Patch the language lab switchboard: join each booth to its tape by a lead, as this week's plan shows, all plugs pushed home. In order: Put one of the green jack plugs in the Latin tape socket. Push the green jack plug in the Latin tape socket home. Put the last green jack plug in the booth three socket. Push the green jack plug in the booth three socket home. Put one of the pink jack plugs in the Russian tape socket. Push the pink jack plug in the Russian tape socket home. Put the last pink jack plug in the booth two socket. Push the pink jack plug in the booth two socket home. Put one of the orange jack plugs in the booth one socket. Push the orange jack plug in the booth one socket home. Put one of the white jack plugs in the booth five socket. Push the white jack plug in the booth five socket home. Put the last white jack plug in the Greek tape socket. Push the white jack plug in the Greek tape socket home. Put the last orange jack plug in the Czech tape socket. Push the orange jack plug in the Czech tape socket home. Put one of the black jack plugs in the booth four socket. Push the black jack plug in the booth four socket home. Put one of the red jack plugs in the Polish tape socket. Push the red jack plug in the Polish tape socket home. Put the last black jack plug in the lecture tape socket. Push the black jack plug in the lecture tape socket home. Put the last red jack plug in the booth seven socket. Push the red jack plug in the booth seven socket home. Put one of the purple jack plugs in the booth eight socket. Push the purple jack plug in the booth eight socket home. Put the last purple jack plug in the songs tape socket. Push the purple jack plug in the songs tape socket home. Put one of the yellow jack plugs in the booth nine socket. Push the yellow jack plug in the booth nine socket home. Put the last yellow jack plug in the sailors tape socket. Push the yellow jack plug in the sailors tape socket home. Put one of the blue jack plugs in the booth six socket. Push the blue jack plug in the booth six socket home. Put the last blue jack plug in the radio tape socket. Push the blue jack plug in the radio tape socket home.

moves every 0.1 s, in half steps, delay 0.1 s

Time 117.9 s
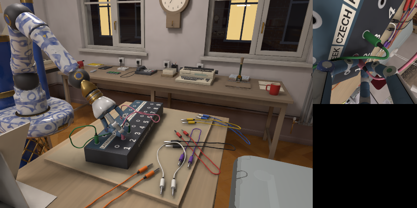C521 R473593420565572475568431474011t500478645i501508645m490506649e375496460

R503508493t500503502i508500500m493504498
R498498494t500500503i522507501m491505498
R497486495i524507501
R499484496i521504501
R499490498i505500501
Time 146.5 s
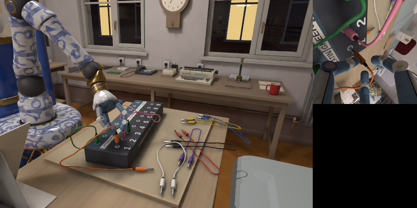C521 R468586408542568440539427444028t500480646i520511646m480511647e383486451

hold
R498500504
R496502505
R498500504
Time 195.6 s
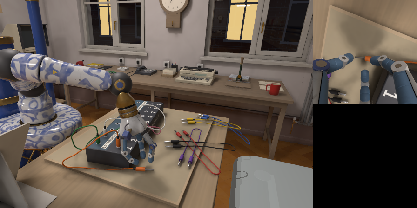C521 R491604393526595484419531551035t500466647i518511647m482510647e395530404

R500538500
R500540500e506522491
R500528500
R498514501
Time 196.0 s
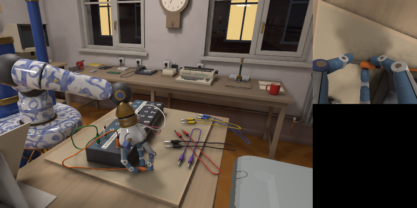C521 R491612392526595484419531550034t500466647i518511647m482510647e395534402

Rm499501500
R502506499
Ri500502501m499504500
Ri500503501m499505501
Ri490497501m509498501
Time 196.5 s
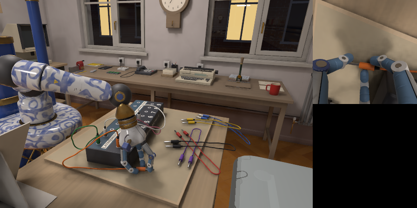C521 R491612392526595484419531551034t500466647i518510646m482510646e395534402

Ri485493495m515493495
Ri486493495
Ri492498497m508497496
Ri493501499m506499498
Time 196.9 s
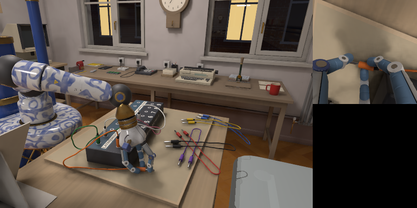C521 R491612393526595484419531550026t500466647i513505646m487506646e395534402

Ri494502499
Ri495502499m505499498
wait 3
R500496500
R500486500
R502476499i493500498
R506470498499500498500i491497497
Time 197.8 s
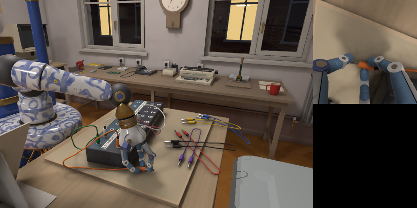C521 R491610392526595484419531550027t500466647i514507647m486507646e395533402

R522474493496496491500i489495496
R537478487493490483500i489495496
R545486485488486474500e489510491
R543496486484482465500i491497497
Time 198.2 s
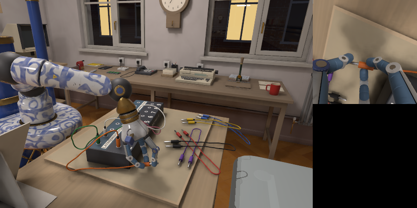C521 R497605390535592482420540545025t500466647i510505647m485505646e394533402

R534506490482480462500
R523514492481482464500
R513524498488488474500
R504530502494494487500
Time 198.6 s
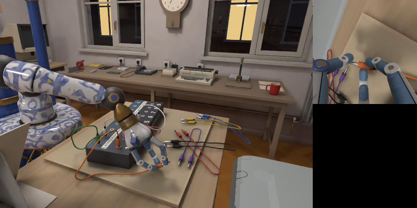C521 R504606388557579477427562530025t500466647i510504647m485505646e390534400

R498526501e496522491
R498520501e497520492
R499514498e501510497
R500512500i493500498e502504499
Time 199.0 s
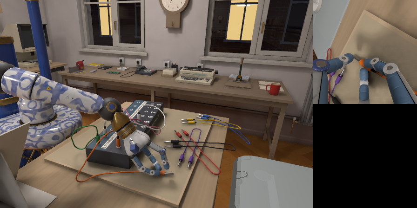C521 R505611388562574476430567526021t500466647i507501645m486505645e389538398

R502510499500500500500i492500498e502504499
Rm505502499e502504499
hold
Ri493502498
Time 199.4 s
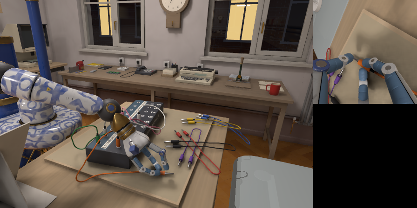C521 R505612388562574476430567526021t500466647i506499645m486504645e389538398

Rt500503500i500505501m500505501
R502506499t500509500
Rt500512500
R502504499t500500499i497503500m502503500
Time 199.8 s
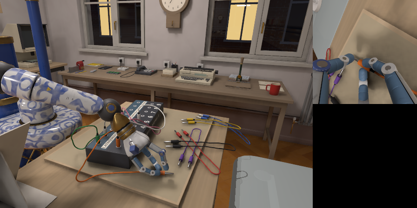C521 R505612388562574476430567526018t500471647i507499645m485505645e389538398

R502502499t500506500i514512501m496506501
R502496499t500504500i516515501m496507501
R500488500i517516500m496507501
R500476500i507507500m498502501
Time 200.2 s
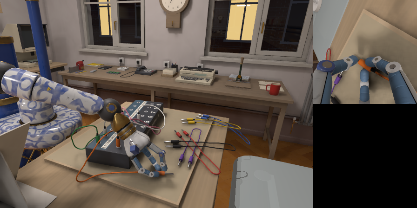C521 R505611388562575476430567526026t500478647i517510646m482511646e389537398

R498470501i500500501m500499500
R494472509i496497501
R489476519
R485478524i497498500
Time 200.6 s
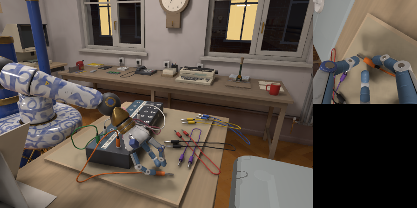C521 R504605389562574476430567526028t500479647i520512647m481511647e387533399

R486478526
R485478524e485486503
R487480523i500499500e485488503
R493488514e492490503
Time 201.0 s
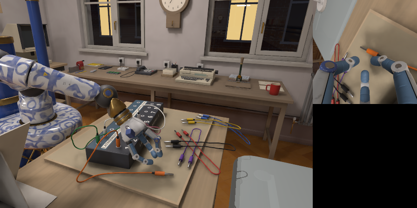C521 R501601394563574476430567526026t500479647i518511647m481511647e385529400

Re498496501
hold
hold
R498504497502488503500
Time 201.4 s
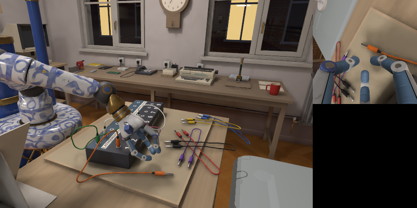C521 R500600396563574476430567526026t500479647i518510647m482511647e384528401

R496508493502478506500
R496514491503472508500
R497520492503470508500
R498520494502478506500
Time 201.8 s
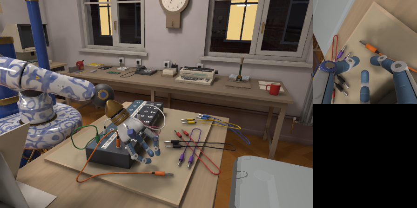C521 R500602395562578488424563515026t500479647i518510647m482511647e382531399

R498514497499488503500
R497508499
hold
hold
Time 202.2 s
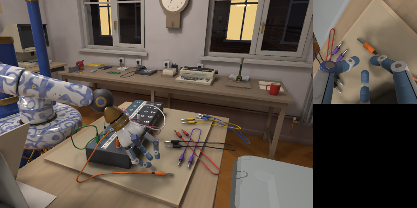C521 R499605395561579493422561509026t500479647i518510647m482511647e382536397

hold
R509504492
R518508483
R523508480
R521508481
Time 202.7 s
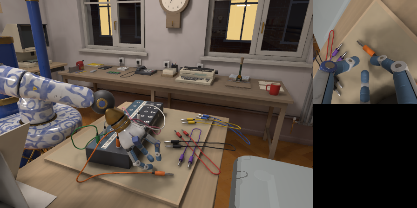C521 R502606392561579493421561509026t500479647i518510647m482511647e385539396

R521508481
R521508481
R512514489
R504518495e499518496
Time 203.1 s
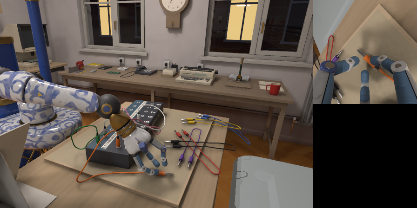C521 R506608389561579493421561509026t500479647i518510647m482511647e388542396

R500516500e499516496
R500514500e501510497
R500510500e499506498
R500510500e500502500
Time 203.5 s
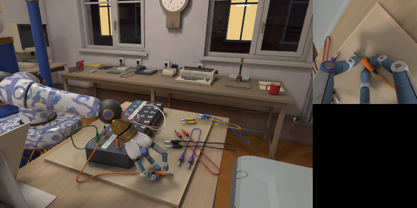C521 R506611388561579493422561509026t500479647i518510647m482510646e388545396

hold
Ri500503500
Ri500503501
Ri500504501m500503502
Ri490497501m510496501
Ri485494495m515494495
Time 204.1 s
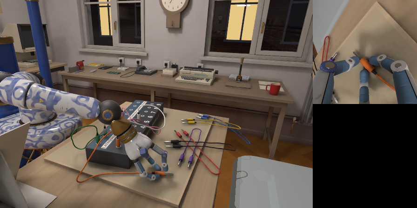C521 R506612388561579493422562509024t500479647i518508646m482508646e388545396

Rm513495495
Ri492499497m507500497
Ri492502498m507502498
Ri493502498
